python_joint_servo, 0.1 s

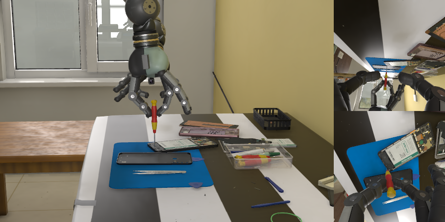R joints 97 -12 -122 109 -62 -8 -145, 342 54 800, 11 -7 -99, 99 -11 12, 5, tips 0 -12 144, 23 78 145, 0 11 146, -23 78 145. L joints 74 81 -117 111 -30 24 -64, 348 270 788, 0 -71 -71, 100 0 0, 29, tips 0 24 129, 23 -102 129, 0 -23 131, -23 -103 129. Torso joints 729. Base. Camera 321 -1054 1051, 4 97 -22, 100 -4 0
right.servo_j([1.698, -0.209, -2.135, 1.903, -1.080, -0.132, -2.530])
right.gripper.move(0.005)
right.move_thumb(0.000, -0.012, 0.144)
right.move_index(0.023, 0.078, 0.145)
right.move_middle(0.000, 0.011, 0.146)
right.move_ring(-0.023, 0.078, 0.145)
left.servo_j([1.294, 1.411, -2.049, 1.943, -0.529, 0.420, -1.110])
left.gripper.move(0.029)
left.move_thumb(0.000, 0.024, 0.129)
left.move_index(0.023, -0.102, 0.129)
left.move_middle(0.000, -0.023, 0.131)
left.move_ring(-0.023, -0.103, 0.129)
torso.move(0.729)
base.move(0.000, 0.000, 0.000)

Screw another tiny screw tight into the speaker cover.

right.servo_j([1.631, -0.198, -2.083, 1.840, -1.175, -0.099, -2.079])
right.gripper.move(0.000)
right.move_thumb(0.000, 0.006, 0.136)
right.move_middle(0.000, -0.018, 0.130)
left.servo_j([1.295, 1.411, -2.048, 1.943, -0.530, 0.420, -1.109])
left.move_index(0.023, -0.102, 0.130)
